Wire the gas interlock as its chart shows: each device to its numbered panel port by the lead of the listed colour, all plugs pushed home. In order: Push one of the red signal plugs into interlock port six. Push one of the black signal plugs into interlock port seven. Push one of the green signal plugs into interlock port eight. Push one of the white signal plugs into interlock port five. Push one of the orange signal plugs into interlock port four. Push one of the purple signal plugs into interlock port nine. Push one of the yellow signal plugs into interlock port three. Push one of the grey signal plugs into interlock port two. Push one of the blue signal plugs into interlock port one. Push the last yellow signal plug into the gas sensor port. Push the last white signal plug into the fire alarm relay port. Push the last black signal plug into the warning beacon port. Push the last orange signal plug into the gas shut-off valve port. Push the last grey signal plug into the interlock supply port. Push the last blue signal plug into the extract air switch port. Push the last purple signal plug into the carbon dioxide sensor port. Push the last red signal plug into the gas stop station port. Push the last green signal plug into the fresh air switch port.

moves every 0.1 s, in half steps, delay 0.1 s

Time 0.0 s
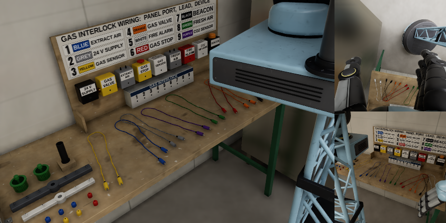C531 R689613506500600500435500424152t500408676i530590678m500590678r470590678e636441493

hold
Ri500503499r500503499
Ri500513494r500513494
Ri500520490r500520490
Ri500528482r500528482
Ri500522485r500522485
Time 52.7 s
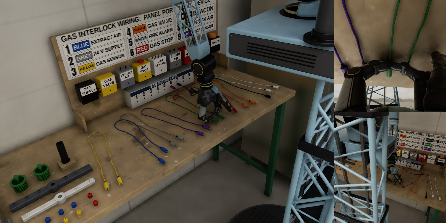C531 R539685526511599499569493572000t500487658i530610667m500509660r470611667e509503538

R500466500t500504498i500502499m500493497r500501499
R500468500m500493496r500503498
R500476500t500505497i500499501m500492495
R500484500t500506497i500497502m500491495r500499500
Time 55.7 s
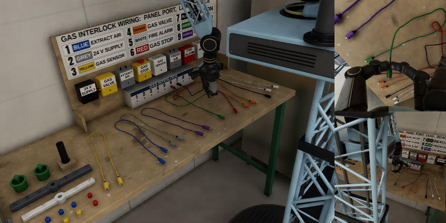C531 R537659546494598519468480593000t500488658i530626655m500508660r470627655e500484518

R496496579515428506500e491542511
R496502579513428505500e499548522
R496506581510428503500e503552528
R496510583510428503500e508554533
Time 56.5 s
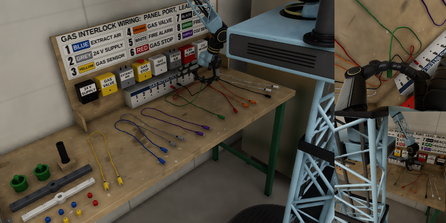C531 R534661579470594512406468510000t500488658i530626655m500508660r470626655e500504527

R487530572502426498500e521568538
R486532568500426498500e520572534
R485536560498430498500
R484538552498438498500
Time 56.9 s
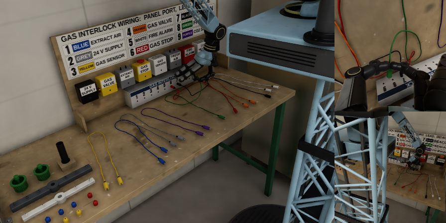C531 R531668594469595495414470459000t500488658i530626655m500508660r470626655e504518534

R481538545498458500500
R483536538500480500500
R483530526
R484520514502500500500
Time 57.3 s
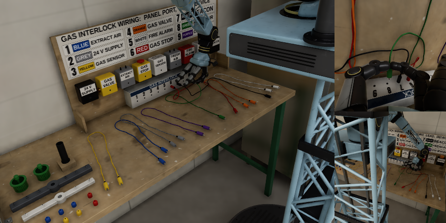C531 R527676604474595483432469433000t500488658i530626655m500508660r470626655e509531540

R487512508
R489506505
R495504505
R496504502
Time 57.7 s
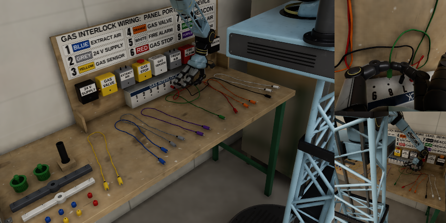C531 R525679606474595484432470433000t500488658i530626655m500508660r470626655e510534540

R498502500
R498500500500498500500
hold
hold
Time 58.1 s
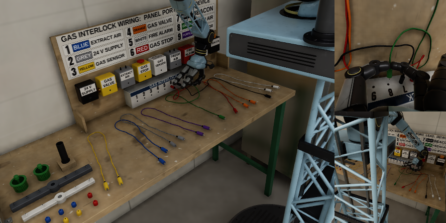C531 R524680606474595484432470433000t500488658i530626655m500508660r470626655e510534540

hold
R495502505
R489502511
R482504518
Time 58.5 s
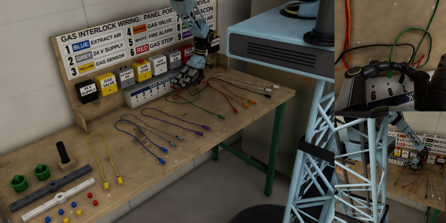C531 R523680607474595484433470433000t500488658i530626655m500508660r470626655e510535540

R478504521
R480506519
R486504516
R491504509
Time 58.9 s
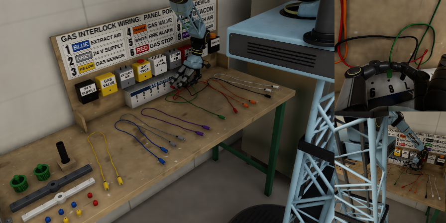C531 R519681611474595483432470433000t500488658i530626655m500508660r470626655e511537541

R493504505
R493506505
R493504505
hold
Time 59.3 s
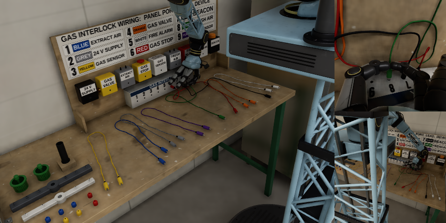C531 R517682612474595483432470433000t500488658i530626655m500508660r470626655e511539541

R496498502
hold
hold
R498492500
R498486500
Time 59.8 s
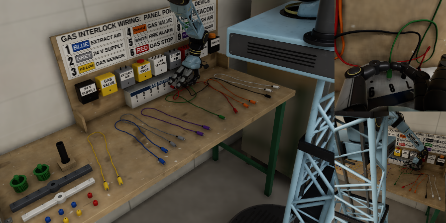C531 R517682613474595484432470433000t500488658i530626655m500508660r470626655e511539541

R498482500
R498484502
R497488504
R495492507
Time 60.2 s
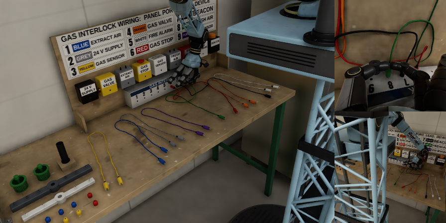C531 R517680612474595483432470433000t500487658i530626655m500508661r470626655e511537541

R491492509
R489494511
R488494514
R488494516
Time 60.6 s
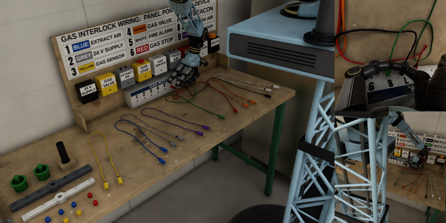C531 R517679613474595483432470433000t500487659i530626655m500508661r470626655e511537541

hold
hold
R498496502
R502498498
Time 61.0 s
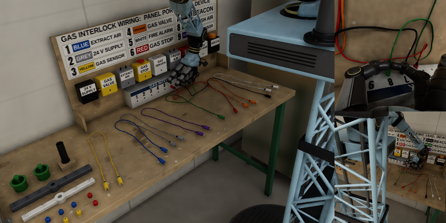C531 R516679614474595483432470433000t500487659i530626655m500508661r470626655e511537541

R503498496
hold
hold
R504498500t500501499i500498502m500502500r500498502
Rt500497498m500506499
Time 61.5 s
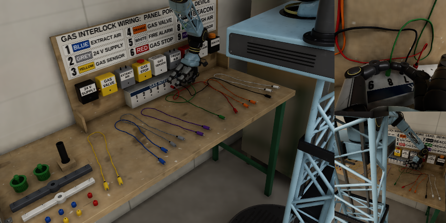C531 R516679613474595483432470433000t500487659i530626655m500508661r470626655e511537541

Rt500493499m500511499
Rt500492499m500510499
R498498498t500495500m500505500
Rt500499500
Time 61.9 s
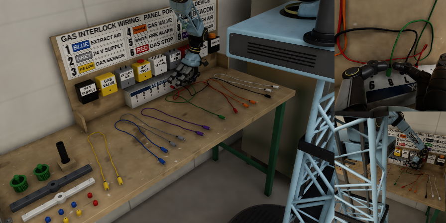C531 R517679613474595484432470433011t500482658i530625657m500517660r470625657e511536541

Rm500499500
hold
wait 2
R502498498
R509482491
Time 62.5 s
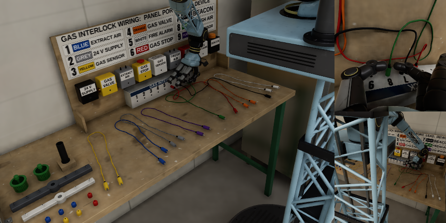C531 R517679613474595484433470433013t500481658i530625657m500518660r470625657e511536541

R520466481502504502500
R537454475506520501500e480448484
R551450470508538501500
R565450468512556501500
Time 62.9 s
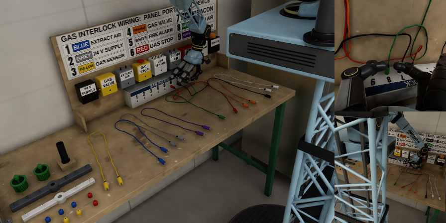C531 R521673610472595487429471436013t500481658i530625657m500518660r470625657e508529539

R577454468514570502500
R589462469515576504500e499436492
R595466472513576506500e504452498
R602474473513574508500e513466508
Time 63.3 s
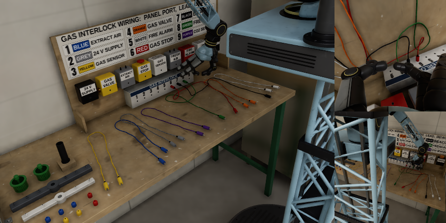C531 R536663604470595511407473474013t500481658i530625657m500518660r470625657e506513536

R608478477511574511500e520474518
R612484478507576511500e529480527
R614488480501576512500e539478536
R615492482495576511500e552476544
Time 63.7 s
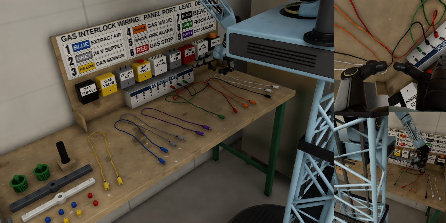C531 R559658600475591534409466524013t500481658i530625657m500518660r470625657e510507539

R615496484491576511500
R613500486487574510500
R609504487483572508500
R600504490481570506500
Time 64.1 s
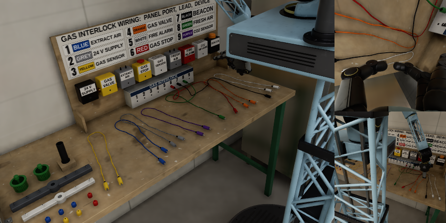C531 R583657597489591539440462570013t500481658i530625657m500518659r470625657e525501551

R590506491478566505500e609450549
R575508491480558502500
R562510492482550500500
R552510494482546502500e600464530
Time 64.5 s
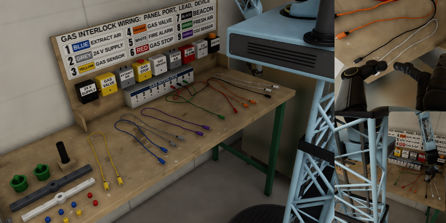C531 R603659594502596528482472594013t500481658i530624657m500518659r470625657e547491561

R546508494484542502500e600470526
R536508496488534499500e593474521
R528508495492530499500e593478517
R524508495492528501500e598480514
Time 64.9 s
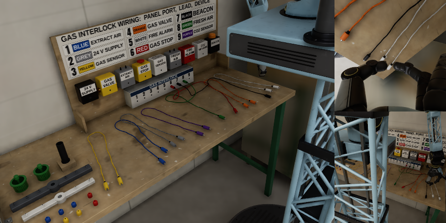C531 R613661593508598516512483598013t500481658i530624657m500518659r470625657e567485567

R524508495492528501500e612480512
R524510495492530501500e626484509
R523512493492536501500
R521512493492538501500
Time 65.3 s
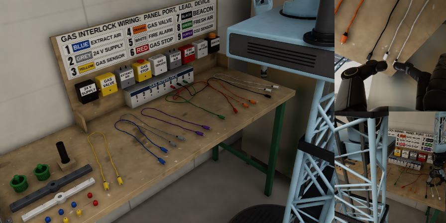C531 R618663591510599509534488593013t500481658i530624657m500518659r470625657e589482569

R519510492494538501500
R515512490494534503500e566510500
R505512493496528502500e542510501
R503506496e524508501
